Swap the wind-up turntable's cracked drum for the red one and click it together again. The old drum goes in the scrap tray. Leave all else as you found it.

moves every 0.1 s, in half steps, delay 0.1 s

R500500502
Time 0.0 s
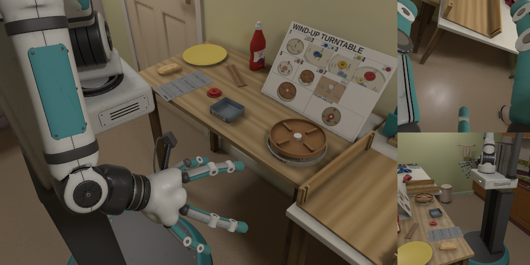C540 R499636354577557529517525405158t500410647i585472647m553573647r447573647l415472647e440511384

R510502515502494502500t500504500i496501500m498497500r502497500l504501500
R524504537503486506500t500507500i493502500m496494500r504494500l507502500
R542508566504476515500t500510500i491503500m494492500r506492500l509503500
R556512586503466521500t500510500i490503500m494491500r506491500l510503500
R563514596501458524500t500509500i490504500m494491500r506491500l510504500
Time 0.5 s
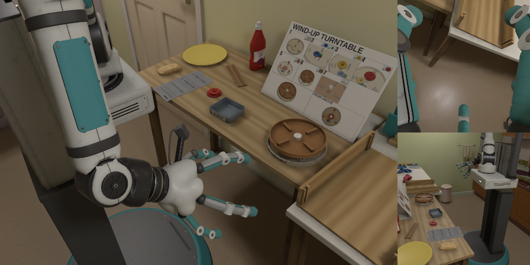C540 R505637364569561540527529408147t500419647i577475647m548566647r452566647l423475647e444511386

R561514594497456526500t500507500i490504500m494491500r506491500l510504500
R559514590493456525500t500505500i490504500m493491500r507491500l510504500
R558512588489456525500t500505500i491503500m494492500r506492500l509503500
R556512588485456524500t500506500i496501500m497497500r503497500l504501500
R554512587481458522500t500507500i496501500m498497500r502497500l504501500
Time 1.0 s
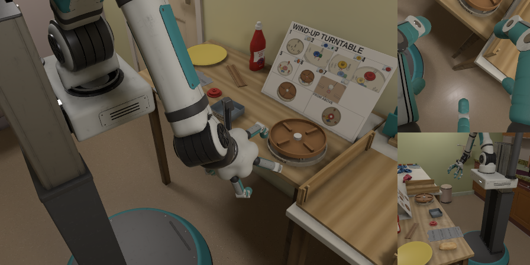C540 R520642388532576556554534423119t500429647i563480647m539553647r461553647l437480647e459510395

R553512589477458519500t500499500i495501500m497496500r503496500l505501500
R555512592474460517500t500508501i482506499m489485499r511485499l518506499
R557512594470460514500t500499500i499500500m500500499r500500499l501500500
R558512598468462510500t500504500i503499500m502503500r498503500l497499500
R560514602467462506500t500501499m505507500r495507500
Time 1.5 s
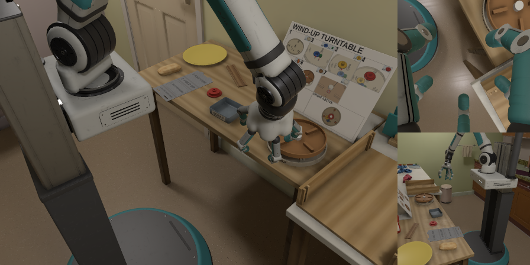C540 R534646412498591541575528441102t500435648i554483647m533546647r467546647l446483647e473511410

R563516607466462500500t500502499
R565516611468466496500
R563516613471470492500
R561516610475472489500
R559516606482474486500
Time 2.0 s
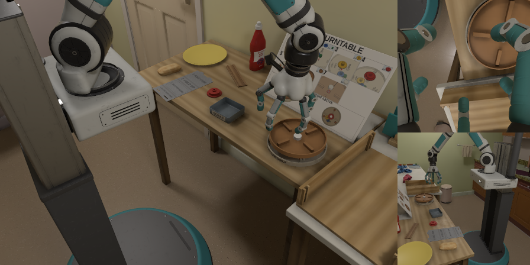C540 R551651440491599510591512461110t500437646i560481647m537551647r463551647l440481647e484516430

R551512591488480486500
R538510569491486489500
R523506541495492491500
R508502515
R500498502
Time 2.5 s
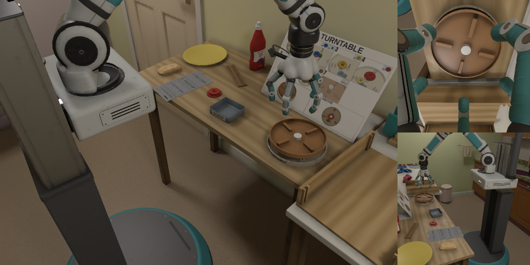C540 R562654459500600499597500474110t500437646i560481647m537551647r463551647l440481647e489521444

hold
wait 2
R498498498
R499498496
hold
R498498498
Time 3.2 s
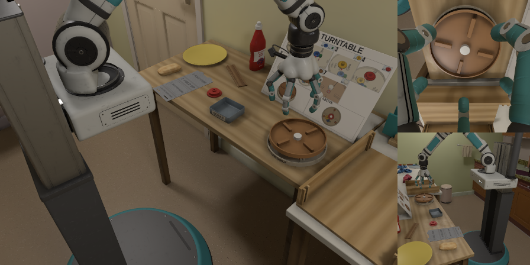C540 R562654459500600500597500474110t500437646i560481647m537551647r463551647l440481647e489521444

hold
hold
R503524494500502500500t500503500i499500500m499498500r501498500l501500500
R509552489500504500500t500506500i495502500m497496500r503496500l505502500
R516582484500510500500i492503500l508503500
R518594482500512500500t500505500i496501500m497496500r503496500l504501500
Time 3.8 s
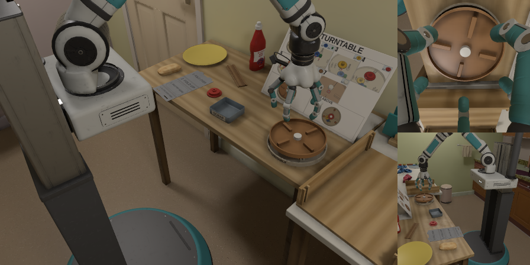C540 R563662457500600500596500472104t500440646i558481647m536549647r464549647l442481647e492524444

R516586484500510500500t500505500i496501500m497496500r503496500l504501500
R512562487500506498500i496501500m497496500r503496500l504501500
R505532493500504498500t500505500i491503499m495493500r505493500l509503499
Rt500501500i499500500m499499500r501499500l501500500
R498498500t500503500i496501500m497496500r503496500l504501500
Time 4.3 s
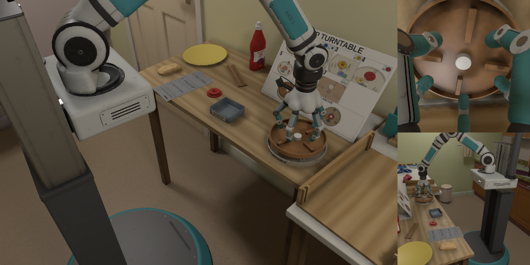C540 R567679454500600500594500465089t500447646i549484647m531542647r469542647l451484647e503537444

Rt500499500i502499500m501501500r499501500l498499500
hold
hold
Ri501500500l499500500
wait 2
Rt500503500i497501500m498497500r502497500l503501500
R498500500t500507500i493502500m496494500r504494500l507502500
R500502500t500510500i490503500m494492500r506492500l510503500
R500502500t500511500i489504500m493491500r507491500l511504500
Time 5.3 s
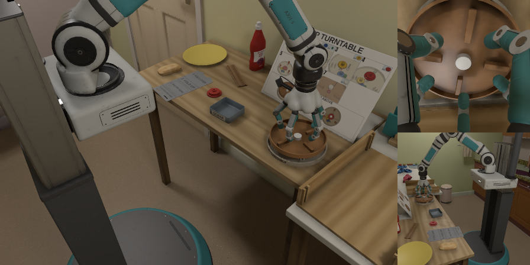C540 R567679454500600499594500465085t500449647i548484647m530541647r470541647l452484647e503537444

R498502500t500512500i488504500m493490500r507490500l511504500
Rt500512500i488504500m493490500r507490500l512504500
R498502500t500512500i488504500m493490500r507490500l512504500
Rt500511500i489504500m493490500r507490500l512504500
R500502498t500502499i496501499m498497499r502497499l503501499
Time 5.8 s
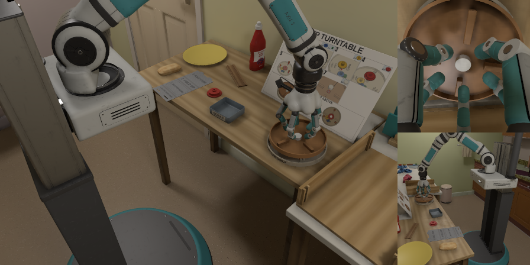C540 R567680455500600499594500465051t500467647i532490647m520527647r480527647l468490647e503538444

R500502498t500510496i486504494m491488494r509488494l514504494
R498502500t500502500i498501500m498498500r502498500l502501500
R498502500i497501501m498498501r502498501l503501501
Rt500500503
R500500498t500507497i490503495m494492495r506492495l510503495
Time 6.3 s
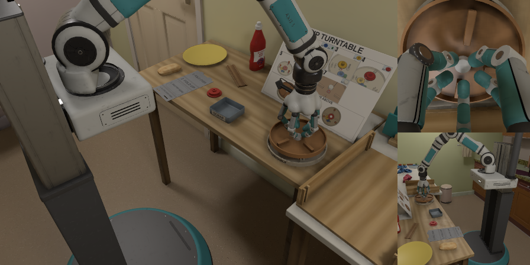C540 R567681455500600499594500465032t500475646i523493646m514519646r486519646l477493646e504539444

R500500500t500501500i499500500m500499500r500499500l501500500
R498502500i501500501
R498502500t500497502m503504503r497504503
R498502498
R500506498
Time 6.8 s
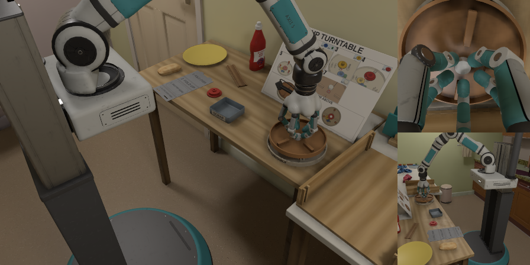C540 R567682454500600499594500465030t500476646i521493646m513518646r486518646l479493646e504539444

R500512500
R498516500
R498516500
R498514500
R498512500
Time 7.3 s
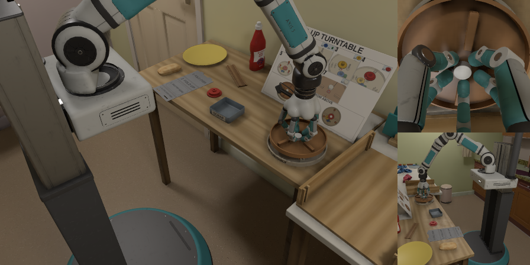C540 R567685454500600499594500465029t500476647i522493647m512517646r486518646l478493646e505541444

Rm503503502
Ri501499500m504504502
Rr498502501
Rm505505502
Rm505505503
Rt500502501i497500501m501500502r499501501l502501501
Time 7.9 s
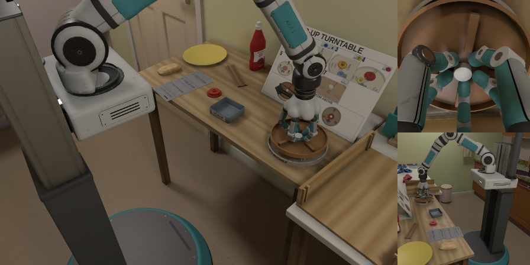C540 R567685455501600500594499465028t500477646i522493646m511517645r487518646l478493646e506542444

Rt500504501i496501501m500499502l504501501
Rm499498501l504501500
R496510498t500505500i495501500m498496500r499500500l505501500
Rt500504498i494501497m497495497r503495497l506502497
Rt500512493i483505490m490485490r510484490l518506490
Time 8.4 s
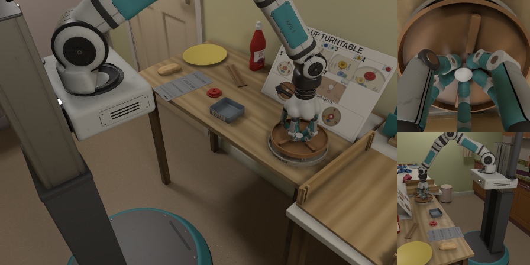C540 R567685455500600500594500465024t500482647i517495647m511516647r487519647l481494647e506542444

Rt500518488i475508481m483477481r516476482l527509481
Rt500519487i474509480m481476479r517475481l529511479
Rr517477481
Rt500517489i476508483l527512481
hold
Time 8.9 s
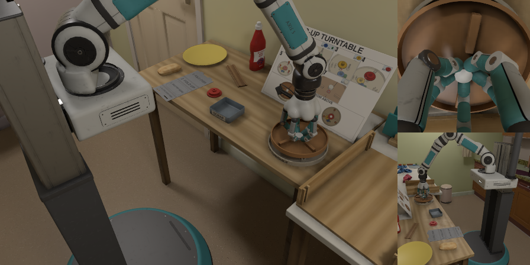C540 R567686455500600499594499465018t500486644i513495644m511513645r489516645l484493645e506542444

Rr517476481
hold
R496492498
R496468498m481479481
R488450519502496500500
R471448553502488500500l527513480
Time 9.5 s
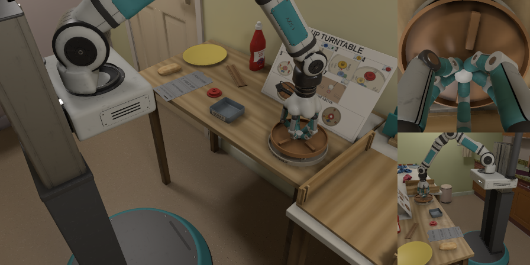C540 R567682455500600499594500465018t500486644i513495644m511513645r489516645l484493645e505540444

R459466586500480500500
R453486603500472500500
R450506609500468500500i477508483m480479480r518476480
R448520608500466500500
R452538597500470502500
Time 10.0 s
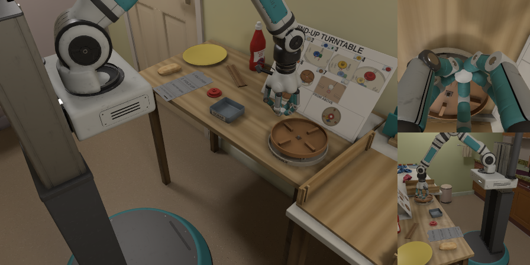C540 R556677479500600499599499487018t500486644i513495644m511513645r489516645l484493645e497534455

R462554578502474500500
R476560549502482500500
R487552523502490500500
R497538506t500516490m479479480l527514479
R500526498
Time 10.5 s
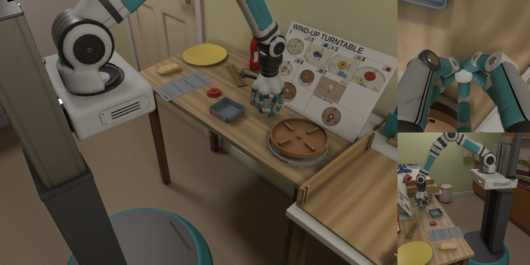C540 R548691494500600500600500505018t500486644i513495644m511513645r489516645l484493645e498542468

R500514496
hold
R498500498
hold
Ri478508484r518475479
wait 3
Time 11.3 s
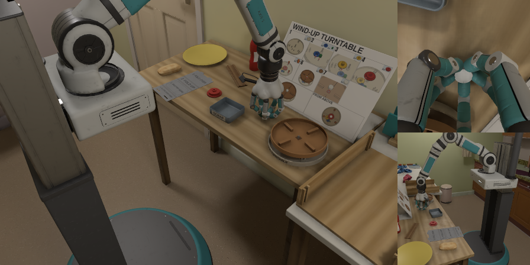C540 R548694494500600500600500505018t500486644i513495644m511513645r489516645l484494645e499545468

hold
Rt500508496i488504493m488489491r510486491l515508491
Rt500499500i499500500m500499500r500499500l501500500
Ri501500500m500501500r500501500l499500500
hold
R500500498t500500499i500500499m500500499r500500499l500500499
Rt500499499i500500499m500500499r500500499l500500499
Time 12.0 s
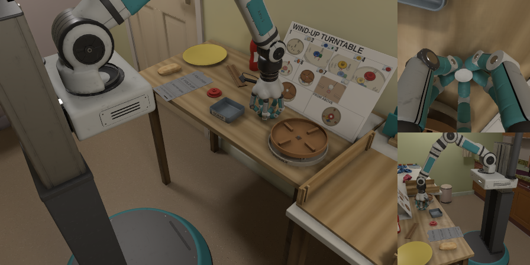C540 R548694494500600500600500505023t500484645i516495645m512515646r487518646l482493646e499545468

Rt500495500i505498500m502503500r497503500l495499500
R498498498t500490501i509497501m504507500r495506500l492499500
Rt500491502i510497502m504508501r495506501l490498501
Ri507498502m503505501r497504501l494499501
Rm501502501r499501501l498500501
Rt500499501
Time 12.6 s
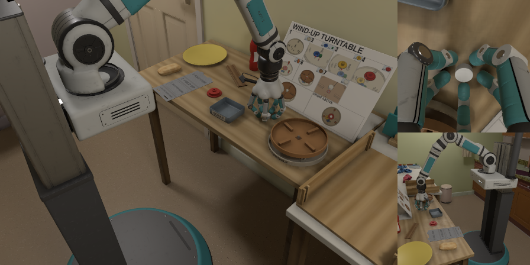C540 R548694494500600500600500505039t500474646i525492646m516522646r483524646l474491646e499545468

hold
hold
R500476498500498500500t500495500i505498500m502504500r497504500l496499500
R503450494500496500500t500490500i508497500m504506500r494508500l491497500
R516424482500490500500t500488500i511497500m506509500r493509500l489496500
R531418464500484500500t500489500i511496500m507510500r493509500l489496500
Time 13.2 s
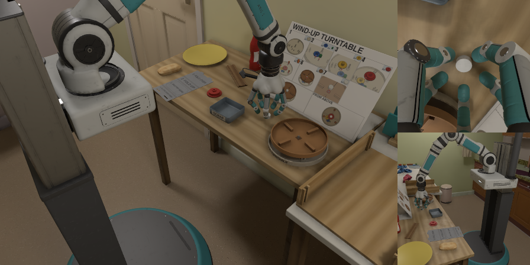C540 R549687493500600500600500507051t500467646i530490646m519526646r480528646l469490646e498542467

R554434442500478500500t500489500i512496500m507510500r494509500l489497500
R572462424500474500500m506508500l492498500
R581484415500472500500r498503500
R581494413500474500500m502502500
R579500417500476500500
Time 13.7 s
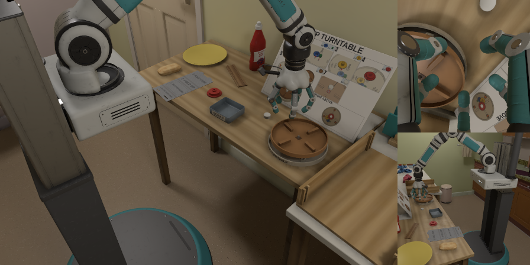C540 R568675474500600500595500531077t500454647i544486646m527537646r473538646l456486646e501538453

R572506424498480500500
R551516444498486500500
R531522464500492498500
R514516484
hold
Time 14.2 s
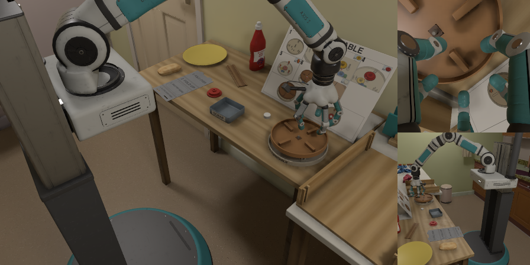C540 R581679461500600500591500542077t500454647i544486646m527537646r473538646l456486646e507546447

hold
hold
hold
hold
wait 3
R502512502
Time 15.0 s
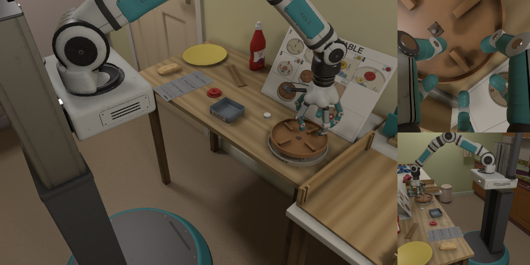C540 R581679461500600500591500542077t500454647i544486646m527537646r473538646l456486646e508547447

R504528502
R504530500
R502520500
R498508500
R498502500
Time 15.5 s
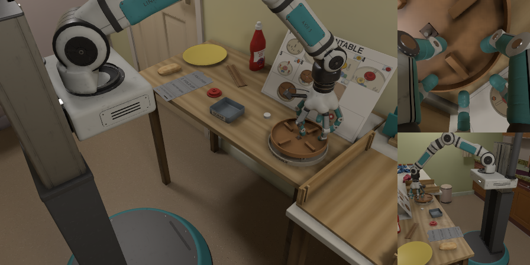C540 R582685461500600500591500542077t500454647i544485646m527537646r473538646l456486646e510551447

hold
hold
Rt500502500i499501500m499499500r501499500l501500500
Rt500505500i496502500m497496500r503496500l505501500
Rt500508500i492503500m495493500r505493500l508502500
Rt500510500i489504500m494491500r506491500l511503500
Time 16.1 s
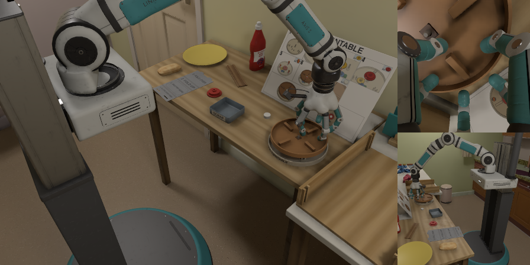C540 R582685461500600500591500542072t500457647i543486646m526536646r474536646l458486646e510551447

Rt500511500i489503500m493491500r507490500l511503500
Rt500505500i491503500m497496500r503496500l504501500
Rt500499500i496501500m497496500l504501500
Rt500505498i496501499m497495498r504495498l504502499
Rt500515494i485505493m489485492r511484492l517506493
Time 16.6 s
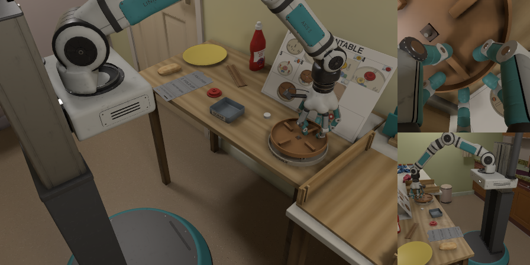C540 R582685461500600500591500542055t500463647i530490646m520528647r479529647l468489646e510551447

Rt500524490i475508486m483477485r518475485l526509486
Rt500526488i474509484m481474483r519473483l527509484
Ri484505490m483475484l516505490
Ri495502498m483477485r516475484l507502496
Ri502499503r514475485l506501497
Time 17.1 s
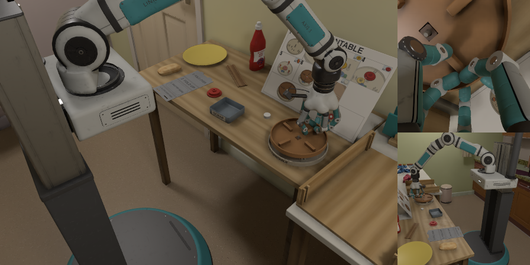C540 R582685461499600500591501542049t500464647i504499631m519524645r484526645l489497637e510552447

hold
R498496498m482479486r512476486l505499497
R498474498t500525489m483479487r512477487l505499498
R493450505
R470444531i501500501m485480488l506499498
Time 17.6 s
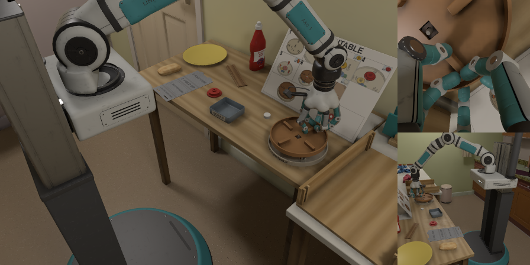C540 R582680462500600500591500542049t500463647i507498635m518524645r482525645l488496638e508548447

R442456561r513479488l506499497
R423476581t500525489i502500501m487481489r512480489l506498497
R416490590m487482489l505498497
R414498592t500524490i502499501m487483490r511481490l505497497
R414498590
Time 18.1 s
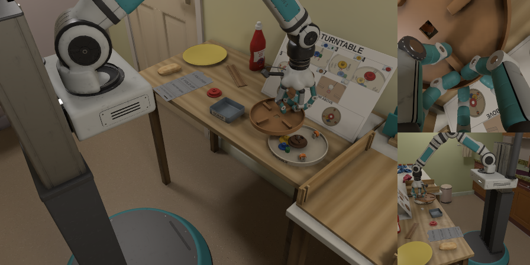C540 R565675480501600500591499542049t500462647i508498635m519523645r482524645l488496638e500538455

R414498590
R412498590t500525489i500499500
R414498592
R414498590
R414498590i501500501m488482490r511481490l506498496
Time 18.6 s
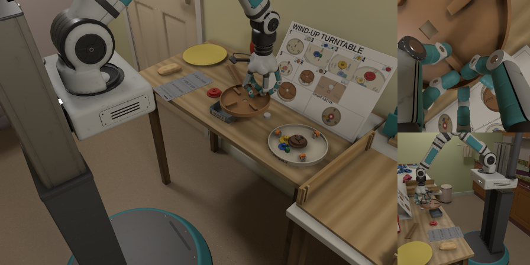C540 R542675505501600500591499542049t500462647i508497635m518523645r482524645l488495638e490532469

R414498590
R416498590
R414498590
R414498590
R414498590t500526489i500499500r510480490l507499496
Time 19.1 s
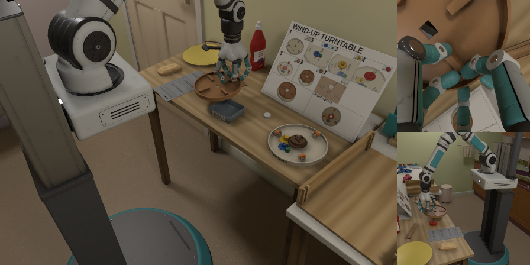C540 R519675529501600500591499542049t500462647i508497635m519523645r482524645l488494638e478531482

R416502588
R414506588
R416516588
R419528583i501501501m488482491
R435546568r509481491l507498496
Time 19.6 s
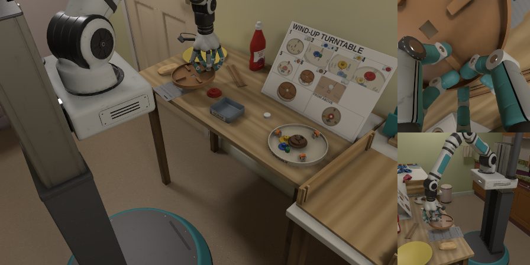C540 R496678554501600500591500542049t500462647i508496635m519523645r482524645l488494638e466535495

R451558550
R474556527m489483491r508481491
R491542509
R498526498t501525489i500499500m490484491r508482492l506499496
R499516496
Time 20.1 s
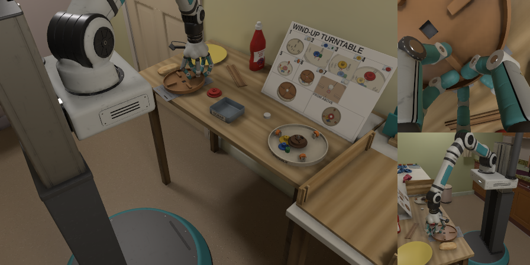C540 R488691563500600500591500542049t500462647i508497636m519523646r482524645l489493638e462548505

Ri500498500m490484492r507483492
R500502498i502500501m490483491r508481491
Rm489482490l507499495
Rt501525489i501502500m489481490r509480490l508499495
Rt500519492i499501499m492485493r507485493l506500496
Rt500507498i499500500m497495498r502495498l502500499
Rt500499500i500499500m500501500r500501500l499500500
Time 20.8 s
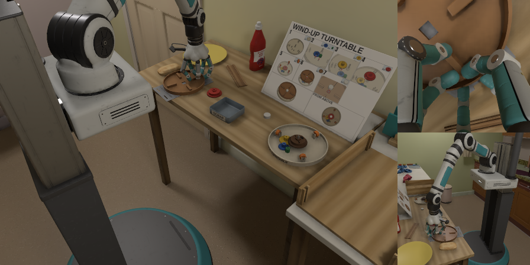C540 R487693563500600500591500542052t500461647i508496636m519525646r481526646l488493638e462550505

hold
Rt500499500i502499501m501501500r499501500l499500500
Ri502499501l498499501
Rt500497500i504498501m502502500r498502500l497499501
Rt500493500i513496505m505506500r495506500l487497504
Rt500491500i523493508m505508500r494508500l479495506
R500500496500500500500t500491500i524493508l478495507
Rt500493500i520495506l483496505
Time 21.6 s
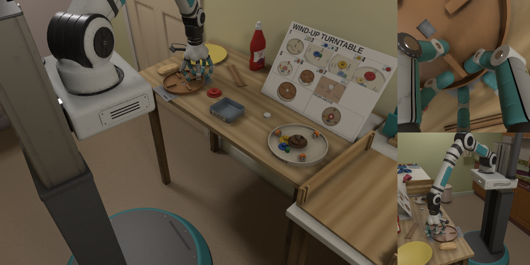C540 R487693563500600500591500542064t500456647i519493640m523530646r477531646l478491641e462549505

Ri512497503m501502500l490498503
R498498498i507498502
Ri504499501l496499501
Rt500504500m500501500
hold
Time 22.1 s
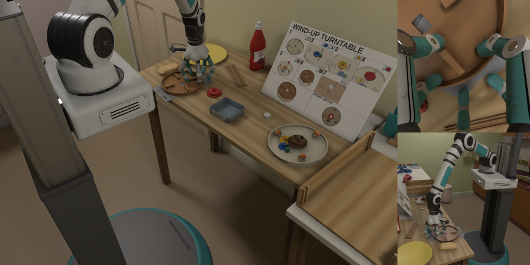C540 R487693563500600500591500542075t500449646i538487646m525534646r474535646l461487646e462549505

Rt500505500
R500494498t500502500i506498500m502503500r498503500l495498500
R500474498i507498500l494498500
R503448494502500498500i505498500l496499500
R517426474511500493500i501499500
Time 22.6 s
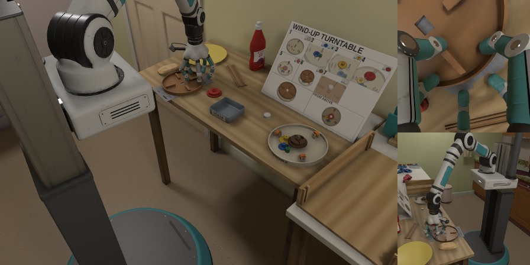C540 R487691563500600500591500542075t500453647i543486646m526536646r473537647l457486646e462548505

R535418448522502489500
R547430427537504480500
R550450422544504473500
R538472438531502478500
R520486466518500486500
